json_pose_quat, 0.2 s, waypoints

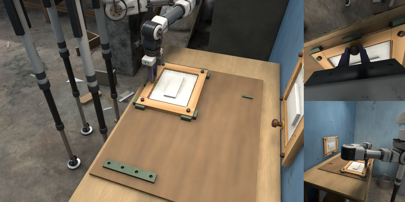R 440 -242 900, 0 0 -100, 34 94 0, 28. Base. Camera 537 -1155 1594, -8 73 -68, 100 10 -2
{"arm": {"position": [0.440, -0.242, 0.900], "rotation": [0.001, -0.174, -0.985, -0.001], "gripper": 0.028}, "base": [0.000, 0.000, 0.000]}

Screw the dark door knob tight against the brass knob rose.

{"arm": {"position": [0.439, -0.242, 0.900], "rotation": [0.000, -0.179, -0.984, -0.001], "gripper": 0.014}}
